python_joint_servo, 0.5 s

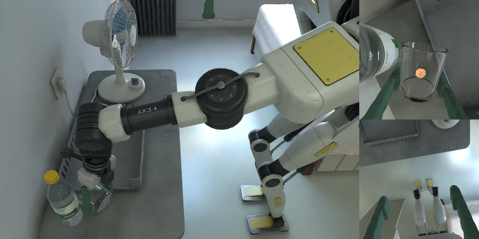R joints 167 0 -101 96 -73 48 -171, 433 23 470, 0 0 -100, 0 -100 0, 124. L joints 100 19 -68 23 -70 -23 53, 764 385 42, 17 3 -99, -52 -84 -12, 71. Torso joints 457. Camera 543 843 801, -3 -72 -69, -100 4 0
right.servo_j([2.907, -0.005, -1.758, 1.668, -1.272, 0.833, -2.992])
right.gripper.move(0.124)
left.servo_j([1.743, 0.329, -1.180, 0.404, -1.222, -0.398, 0.927])
left.gripper.move(0.071)
torso.move(0.457)

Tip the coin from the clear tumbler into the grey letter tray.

right.servo_j([2.907, -0.003, -1.756, 1.671, -1.272, 0.832, -2.989])
left.servo_j([1.709, 0.446, -1.137, 0.702, -1.279, -0.460, 1.082])
left.gripper.move(0.061)
